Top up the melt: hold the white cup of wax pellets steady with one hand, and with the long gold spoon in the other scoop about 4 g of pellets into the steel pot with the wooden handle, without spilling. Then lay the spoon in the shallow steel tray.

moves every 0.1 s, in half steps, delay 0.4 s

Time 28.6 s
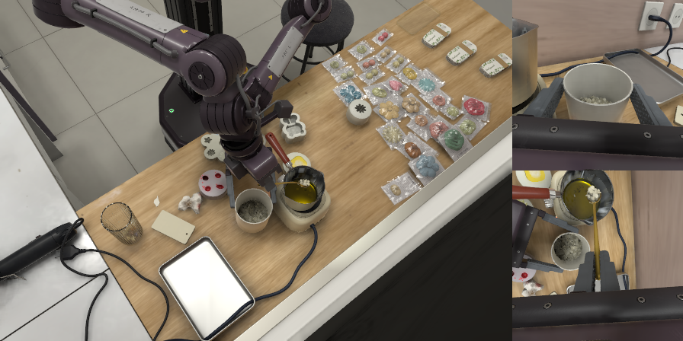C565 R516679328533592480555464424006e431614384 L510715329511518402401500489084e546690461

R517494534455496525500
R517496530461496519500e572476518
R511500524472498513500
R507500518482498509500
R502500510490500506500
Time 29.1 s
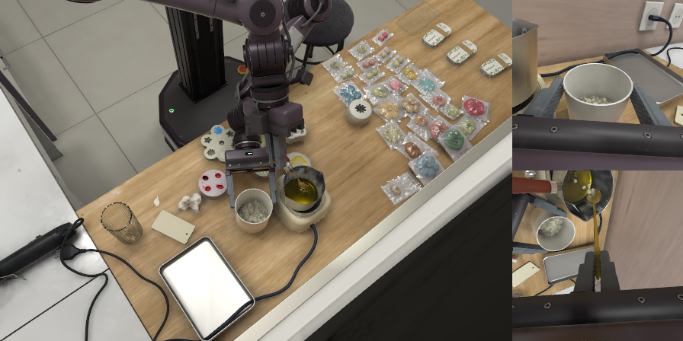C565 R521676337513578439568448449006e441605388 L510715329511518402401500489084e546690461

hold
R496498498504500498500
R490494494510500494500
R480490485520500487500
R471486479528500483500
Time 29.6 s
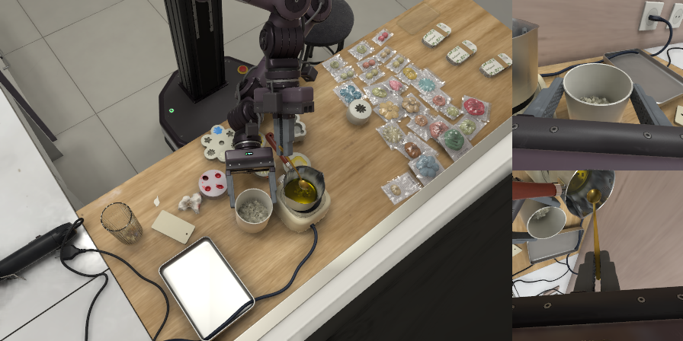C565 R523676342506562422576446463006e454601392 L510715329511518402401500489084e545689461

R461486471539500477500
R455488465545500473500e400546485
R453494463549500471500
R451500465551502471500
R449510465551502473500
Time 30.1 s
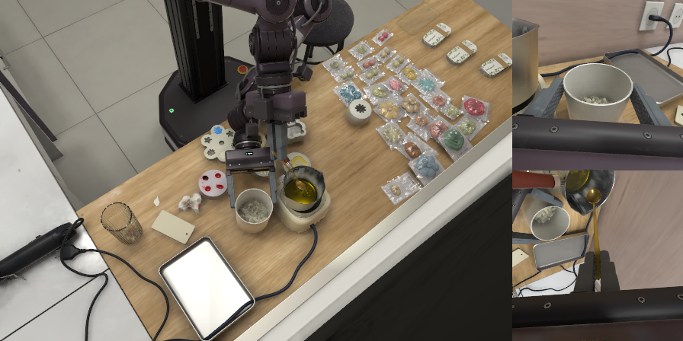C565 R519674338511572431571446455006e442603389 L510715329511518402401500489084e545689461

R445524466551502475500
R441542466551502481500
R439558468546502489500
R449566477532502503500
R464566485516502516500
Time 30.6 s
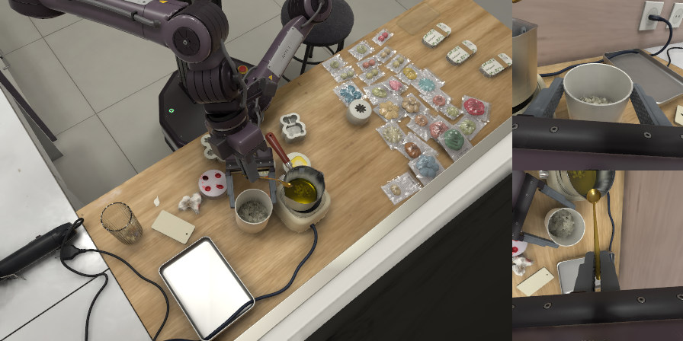C565 R506674328532590470557456431006e420615387 L510715329511518402401500489084e546690461

R488558496497500530500
R508550506483498542500
R520544515475496545500
R524540517475494541500
R524540515481496529500
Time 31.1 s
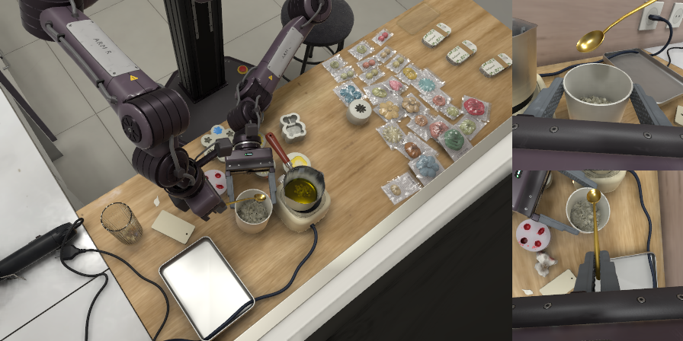C565 R492690319536593502554481418006e426621382 L510715329511518402401500489084e546690461

R522540513490498516500
R516534510498500502500
R510526510504500492500
R504514506508502484500
R500508504513506482500
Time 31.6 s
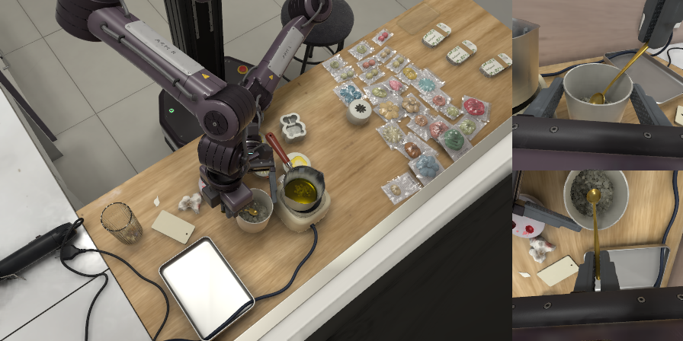C565 R496703321501599484562487423006e441619381 L510715330511518402401500489084e546690461

R496498502518512483500
R490490500522516483500
R484490498523514481500
R482490495523512477500
R482492495523508475500
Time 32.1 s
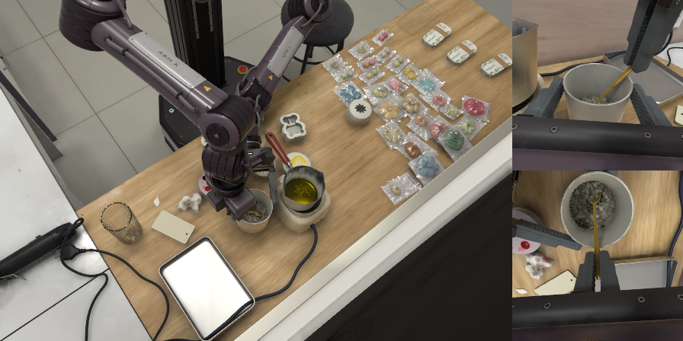C565 R498710322507599489560487421006e440623380 L510715329511518402401500489084e546690461

R482490497521504473500
R482478495515502472500
R478466495509500476500e484494504
R482464495505500482500
R486470500502500488500
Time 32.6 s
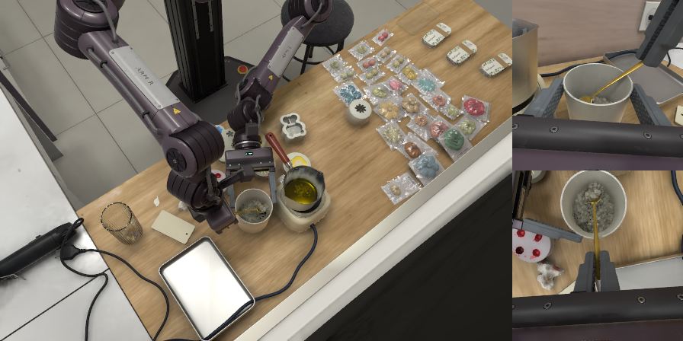C565 R495708321527596509548495413006e436628379 L510715329511518402401500489084e546690461

R492482502
R498492502
hold
R500498504500500500500
hold
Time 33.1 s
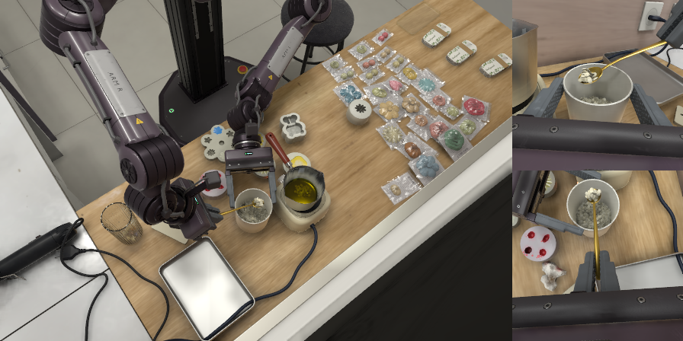C565 R490701319545588517547493412006e430627380 L510715329511518402401500489084e546690461

hold
R502486506502500498500
R506472506506500496500
R512454506510502494500
R518442507512502492500
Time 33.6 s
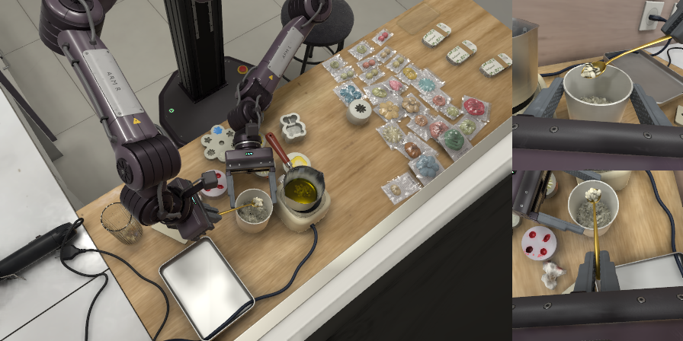C565 R489700318546587517547493412006e431627380 L510715329511518402401500489084e546690461

R532442511510502492500e538480501
R548452515508500492500e534488499
R560476518502500492500
R570498518496498494500
R567504520488498500500
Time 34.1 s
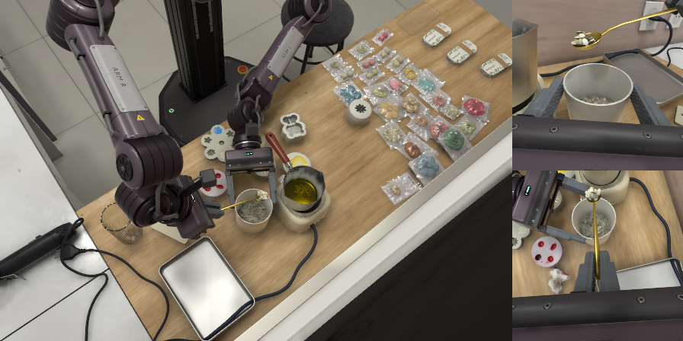C565 R492692319550584523545497411006e436624380 L510715329511518402401500489084e546690461

R559496520478498507500
R539480519464496515500
R523470521453496521500
R515468522451496523500
R513470522449496525500e488476512
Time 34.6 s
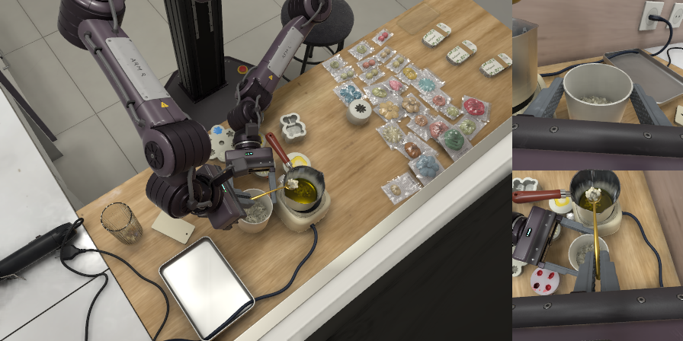C565 R508686322553582523546494412006e439623380 L510715329511518402401500489084e546690461

R515474524449496527500
R515478528449496527500
R517480532449496527500
R517484534449496525500
R519488537449496525500
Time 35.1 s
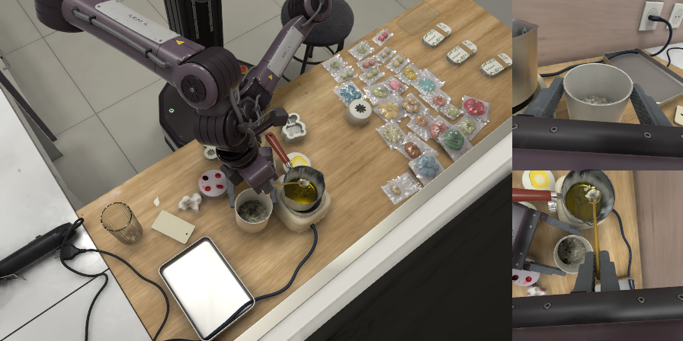C565 R515680327536592487553468421006e431616383 L510715330511518402401500489084e546690461

R519492537449496525500e565458520
R517496534455496523500e573462522
R513498530463496519500
R509500522474498513500
R506500514484500508500
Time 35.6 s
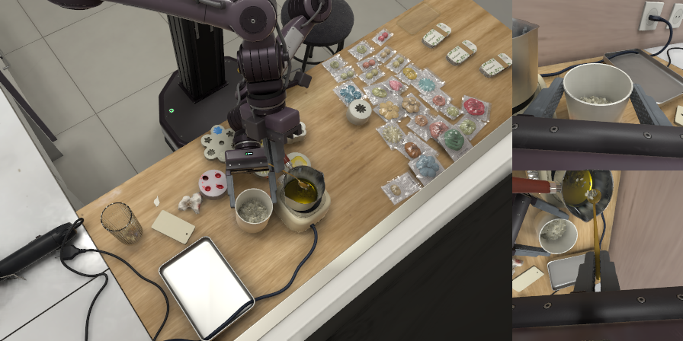C565 R520676335516582445566449444006e438607387 L510715329511518402401500489084e546690461

R502500508492500504500
hold
R494496500506500498500
R488492494512500494500
R478488483522500487500
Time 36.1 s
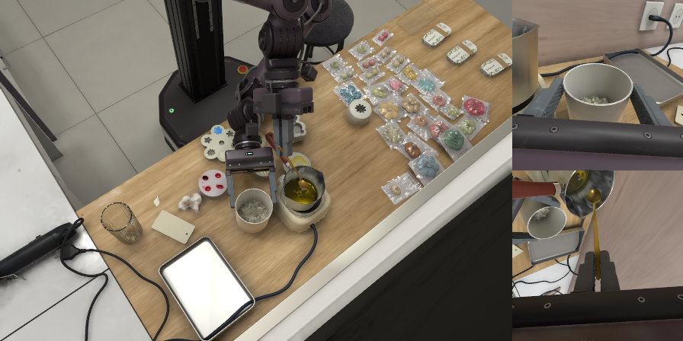C565 R523675342506562422575446463006e454601392 L510715329511518402401500489084e545689461

R469488477531500481500
R461488469539500475500
R455488465547500473500
R451494463551502471500
R451500465551502471500
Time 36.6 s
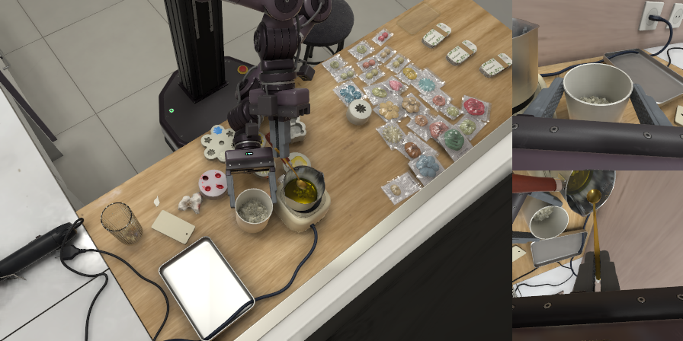C565 R521675340509569428573446458006e446602390 L510715329511518402401500489084e545689461

R449514465551502473500
R445528464551502477500
R439548466548502483500
R439560470542502491500
R453566479528502505500
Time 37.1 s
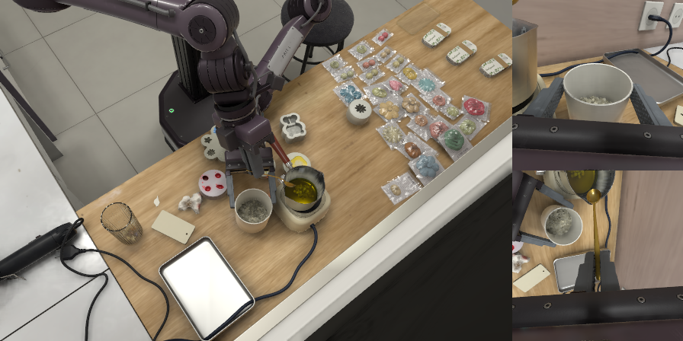C565 R507674328531589468558455432006e420614387 L510715329511518402401500489084e546690461

R470566487513502520500
R492558500495500534500
R512546508481496541500
R522542515475494543500
R526540517475496539500
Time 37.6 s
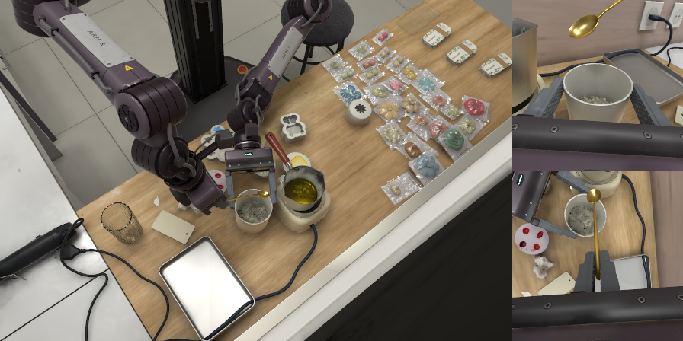C565 R493687320539592500553478418006e423620383 L510715329511518402401500489084e546690461

R524540515483498528500
R520540513492498514500
R514534510498498500500
R510524508504500490500
R504512506510502484500
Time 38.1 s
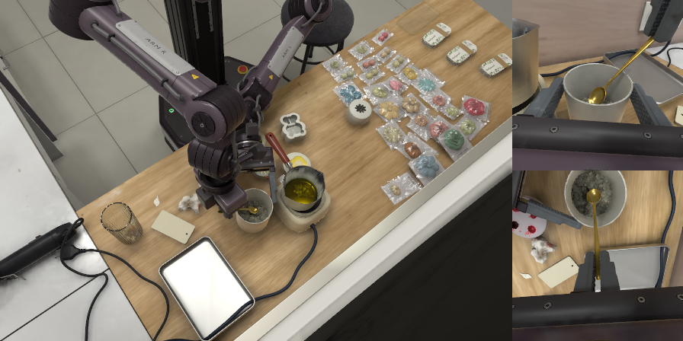C565 R495701321504599486561487422006e439618381 L510715330511518402401500489084e546690461

R500506504513506482500
R494498502518512483500
R488490500524518483500
R484488498525516479500
R482490495523510477500
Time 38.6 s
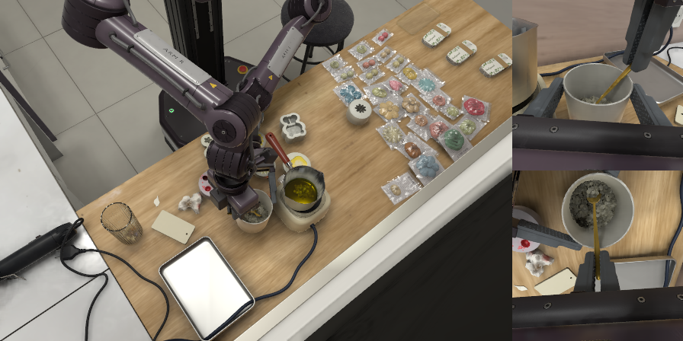C565 R499710323506599488561487422006e440623380 L510715329511518402401500489084e546690461

R482490495521506473500
R482488497519506473500
R480476495515502474500
R478464495509500476500
R482464495504500484500
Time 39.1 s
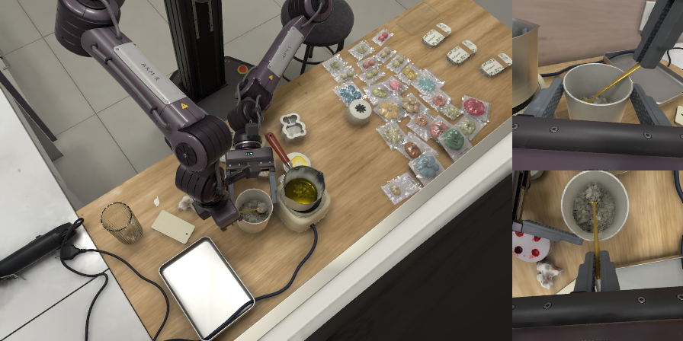C565 R495708321525596508549494413006e436627379 L510715329511518402401500489084e546690461

R488472500502498490500
R496484502
R498494504500500498500
R500498504
hold
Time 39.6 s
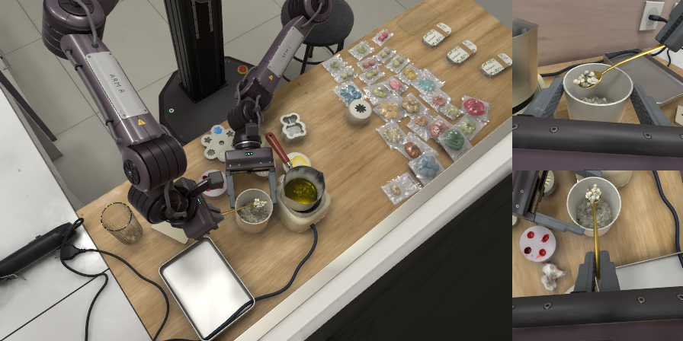C565 R490702319544588517546494412006e431628379 L510715329511518402401500489084e546690461

hold
R502486506502500500500
R506472506506502498500
R512454506510502494500e536482499
R518440509512502492500e536474501
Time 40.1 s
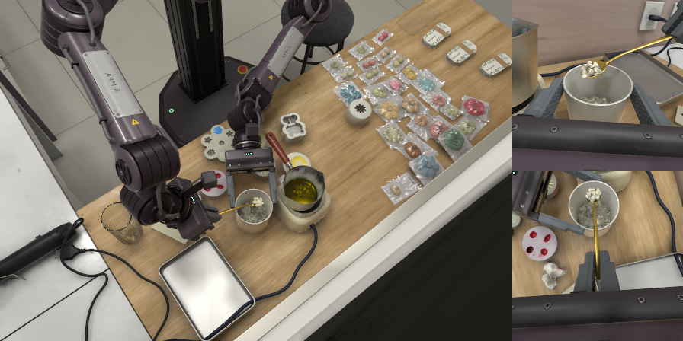C565 R489700319546587517547493412006e431628379 L510715329511518402401500489084e546690461

R532440511510502492500e538476503
R548454515506500492500e532488501
R562478518502500492500e526506497
R570498518496500494500
R568504518488498500500
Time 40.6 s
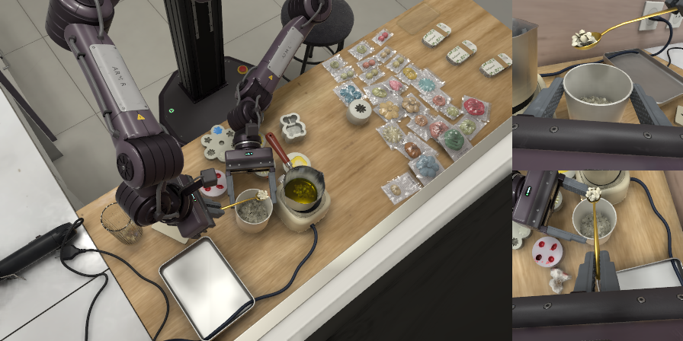C565 R492691319549584523545497411006e436623380 L510715329511518402401500489084e546690461

R558496518478496505500
R539480519464496515500
R523470521453496521500
R513468522449496523500
R513470524449496525500
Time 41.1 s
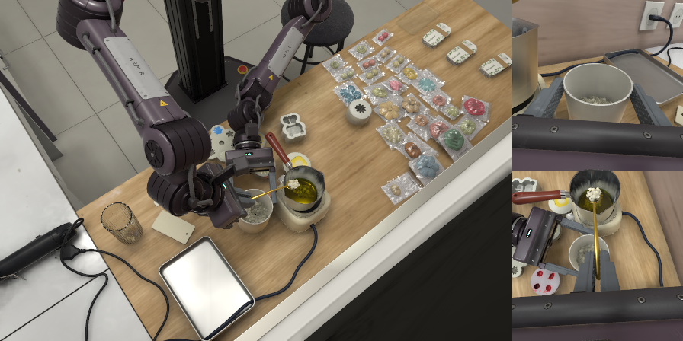C565 R510686323552583521546493412006e438622380 L510715329511518402401500489084e546689461

R515474526449496527500
R515478528449496527500
R517482532449496527500
R517484534449496527500
R519488537449496525500
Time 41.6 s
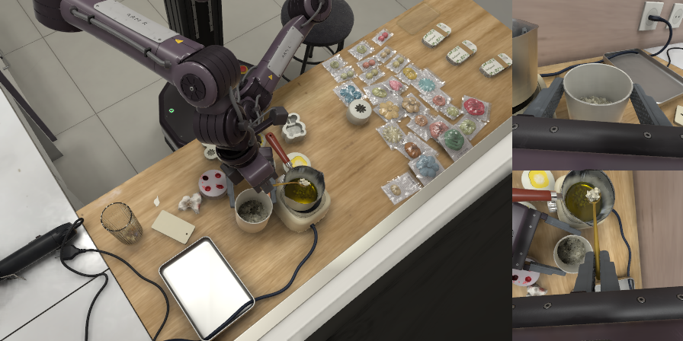C565 R516679328534592482554465423006e431613384 L510715329511518402401500489084e546689461

R519492537451496525500e566466518
R517496534455496523500e573468520
R515496530463498519500 L500496504500500500513
R509500522474498513500
R506502514484498508500 L500498502
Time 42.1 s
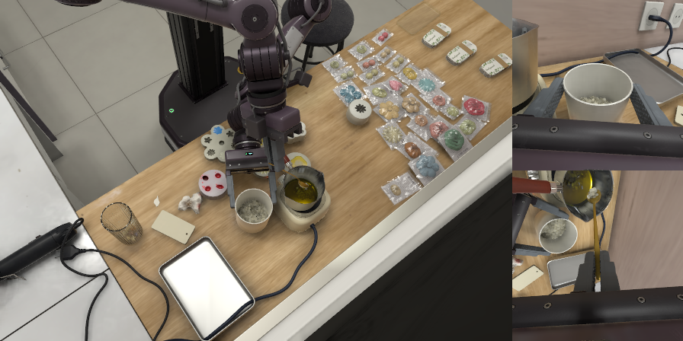C565 R520676336516581444566449445006e438606387 L510715329511518402401500489084e545689461

R502500508492500504500
R500498504
R496496498504500496500
R488492494512500492500 L500498506
R478488485520500489500 L498496514
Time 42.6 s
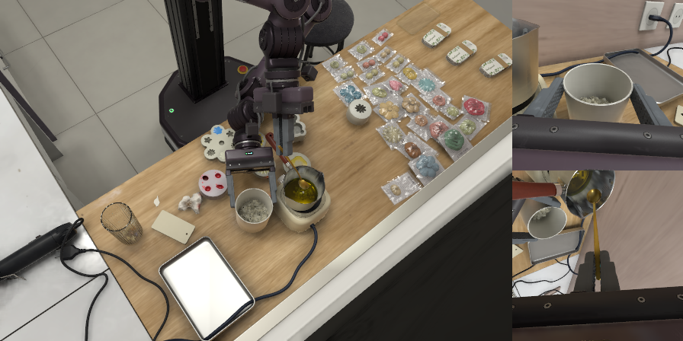C565 R523675342506562422575446463006e454601392 L510715330511518402401500489089e545689461

R471488477528500483500 L493494526
R461488471539500477500 L491494540
R455488467545502473500 L487492552
R453490465549502471500 L482488558
R453496467547504469500 L478486561
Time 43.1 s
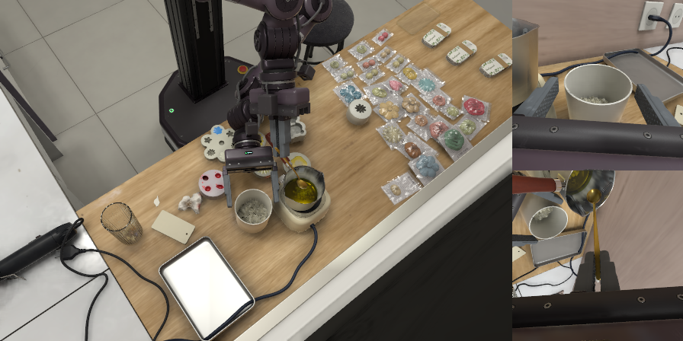C565 R520674339510570429572446457006e441602389 L509715331511518402401500489097e547690462

R449502469545512469500 L480486565
R445506472541520471500 L482486570
R443508478535530473500 L486484576
R444508486531538477500 L492484578
R446510492525544481500 L500480580e536494513
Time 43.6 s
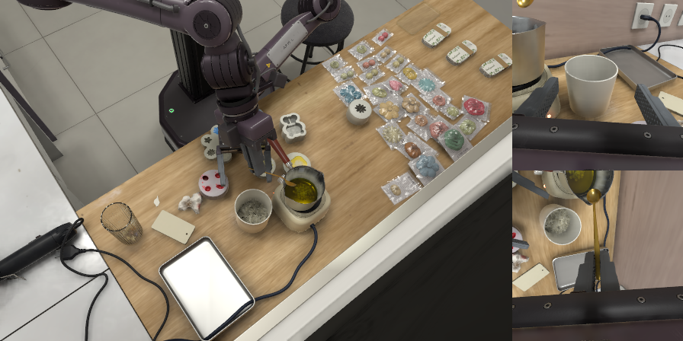C565 R508673329530588463556453432006e419614387 L504712346510518402401500489097e555694468

R450510493520548485500 L508478580
R456510493518548485500e468522511 L514474574
R460512493514548484500e468522513 L520470563
R462518491512548482500e468526513 L519474545
R466524487511548482500e468532513 L513482528
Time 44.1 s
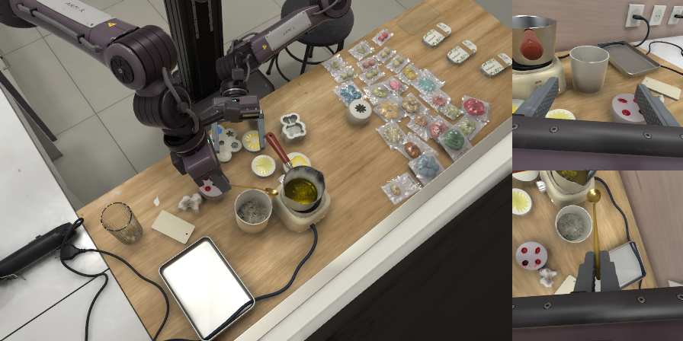C565 R492676324542588478518468407006e407623389 L502708367510518402401500490097e564693472

R472530483507548482500 L506490514
R479534479503548480500
R483540476501548480500
R489546474499546480500
R493552468495546482500
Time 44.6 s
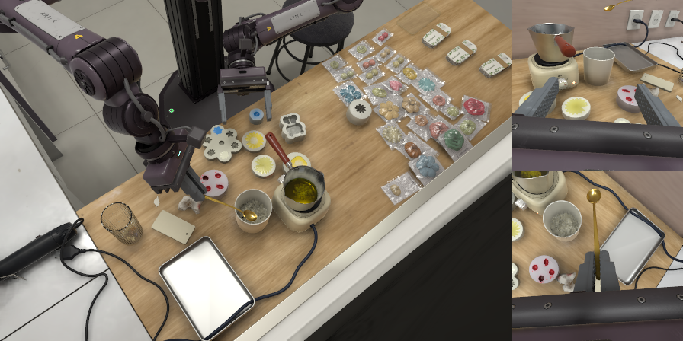C565 R483680321544585471475481405006e399629392 L506703379510518402401500490097e570691475

R497556462491546482500
R501558458489544482500
R503558458489544482500
R505550458490540484500 L500498504
R507542462492534486500
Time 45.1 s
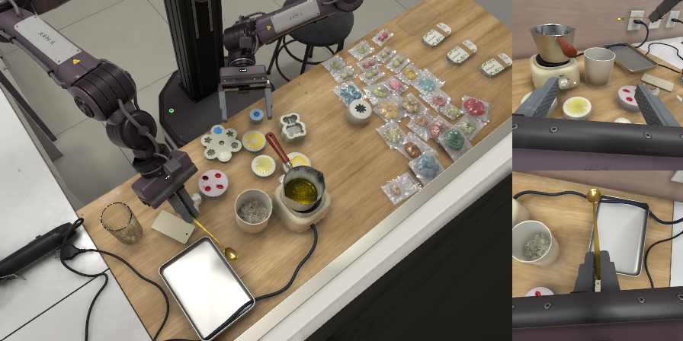C565 R478695312540576449429490430006e394638395 L506702379511518402401500489097e570691474

R507530474494524490500
R504518484496516494500
R502506494
R502500500498502500500
hold
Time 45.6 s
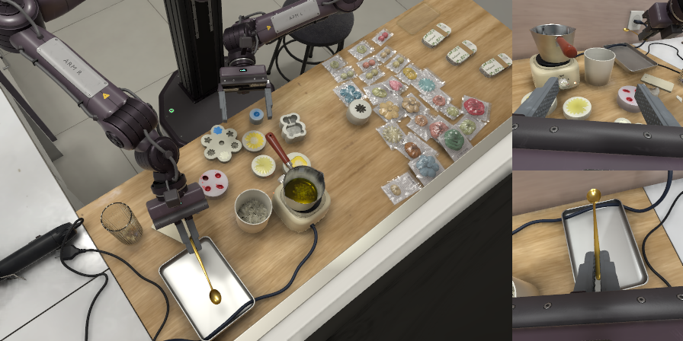C565 R479708301529567432409498459006e399639391 L506702379511518402401500489097e570691474

hold
hold
hold
R500496502
R498496500
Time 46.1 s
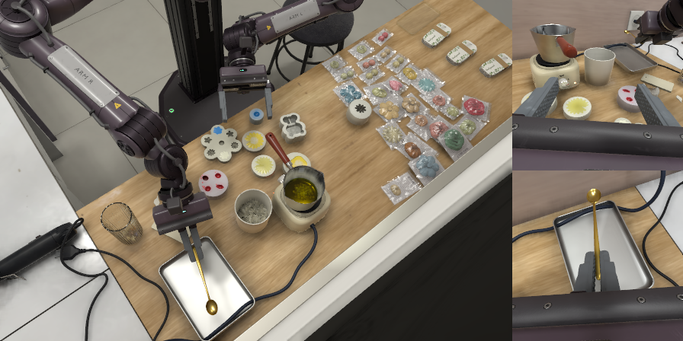C565 R480711298526564428406500466006e402639389 L506702379511518402401500489097e570691474

hold
R500496502
hold
hold
R500510502
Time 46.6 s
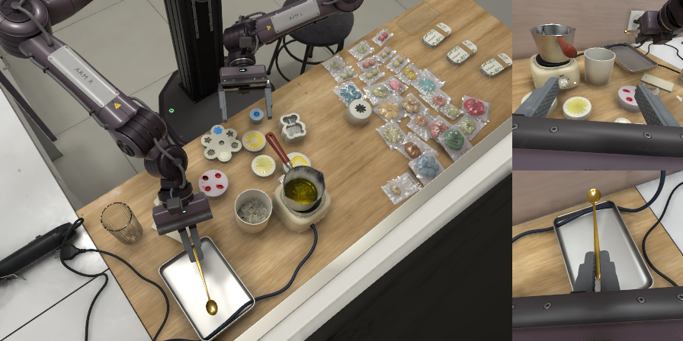C565 R480711298526565428406500466006e402639389 L506702379511518402401500489097e570691474

R500524502498500498500
R502542504496500496500e506522492
R502556504494500496500e510526490
R502558504496500496500
R502552504496500496500
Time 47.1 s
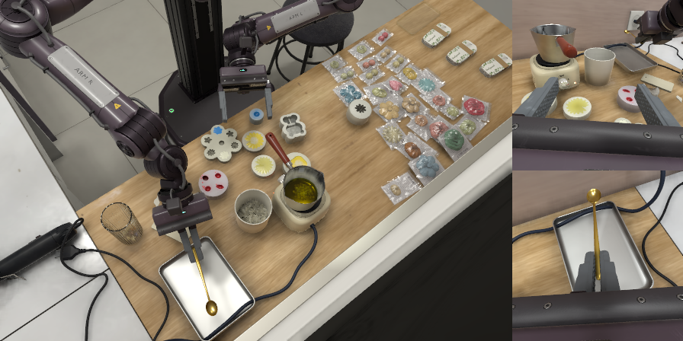C565 R480712298526564428406500466006e403639388 L506702379511518402401500489097e570691474

R500538502
R500526504
hold
R500502504500500500516
hold
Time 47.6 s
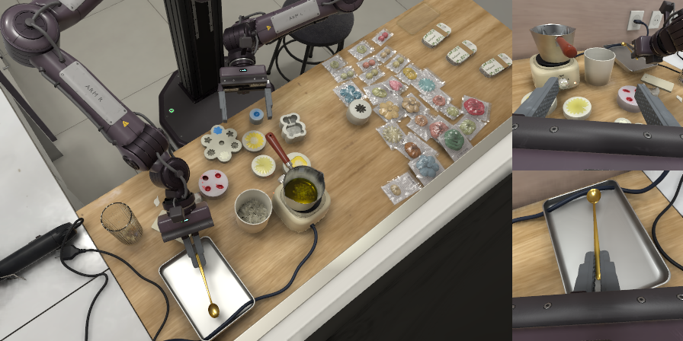C565 R480726298528561426406502466006e405645387 L506702379511518402401500489097e570691474

hold
hold
R500496502
hold
R500494502
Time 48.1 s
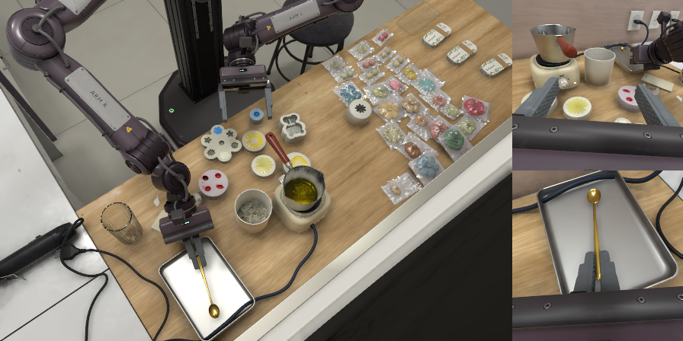C565 R480730298528561426406502466006e406646386 L506702379511518402401500489097e570691474

R500486504
R498472508
R496456512
R496444516
R493434522
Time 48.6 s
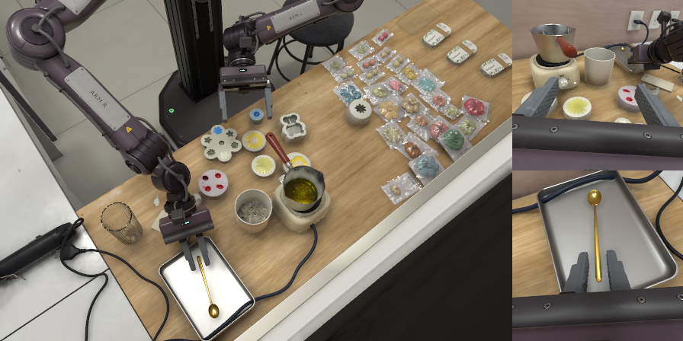C565 R480730298528561426406502466022e406646386 L506702379511518402401500489097e570691474

R491430530
R489426538
R487426544
R485430546
R487436542
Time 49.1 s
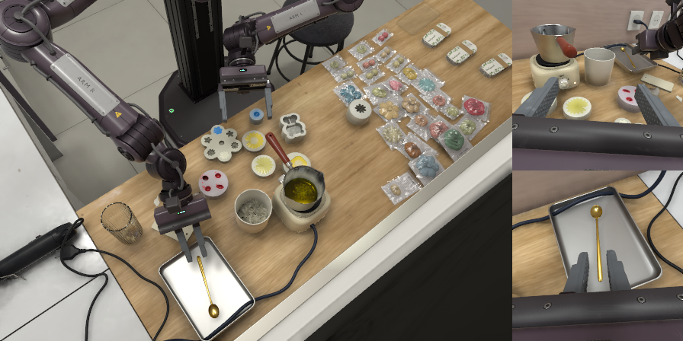C565 R479716302528561426406502466022e397643392 L506702379511518402401500489097e570691474

R491452530500500502500
R493470520
R498484510 L502500502
hold
hold
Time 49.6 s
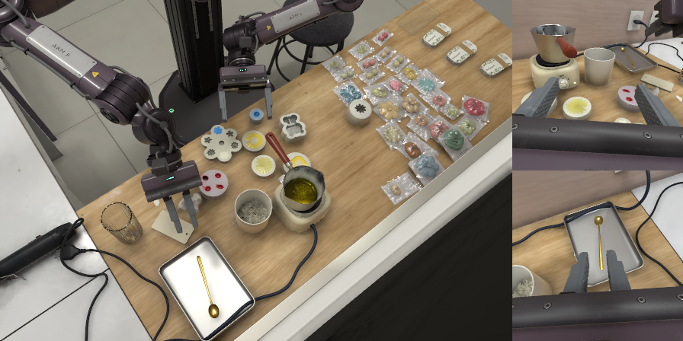C565 R475699312528561426406502466022e389644400 L506702379511518402401500489097e570691474

hold
hold
hold
hold
hold
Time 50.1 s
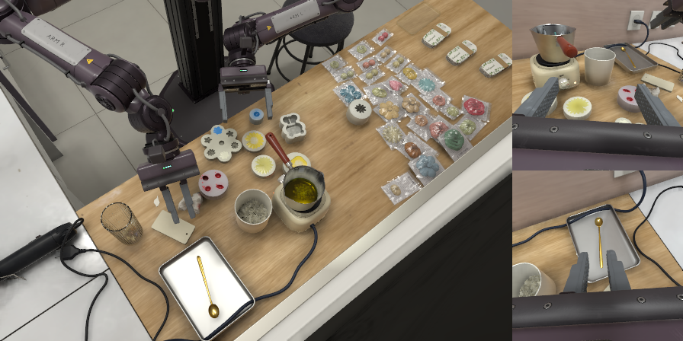C565 R474695314528561426406502466022e387644401 L506703379511518402401500489097e570691475

hold
hold
hold
hold
hold
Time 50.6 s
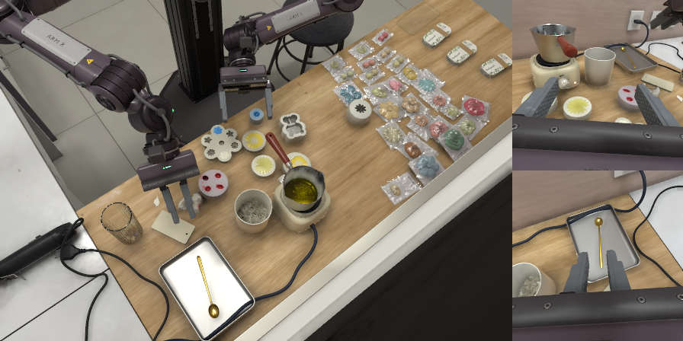C565 R474695314528561426406502466022e387644401 L506703379511518402401500489097e570691475

hold
hold
hold
hold
hold
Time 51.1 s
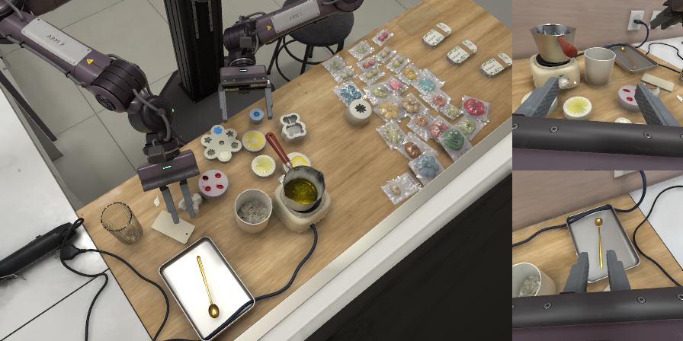C565 R474695314528561426406502466022e387644401 L506702379511518402401500489097e570691475

hold
hold
hold
hold
hold
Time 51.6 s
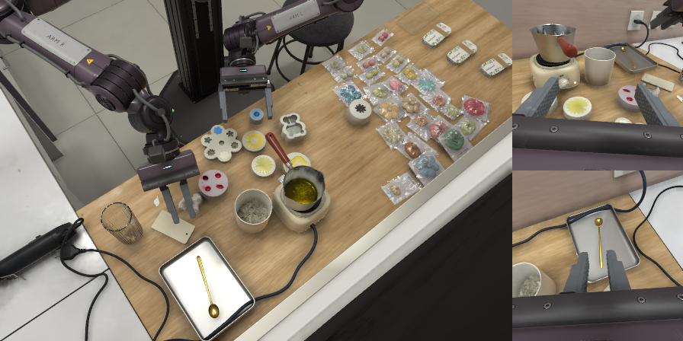C565 R474695314528561426406502466022e387644401 L506702379511518402401500489097e570691475

done
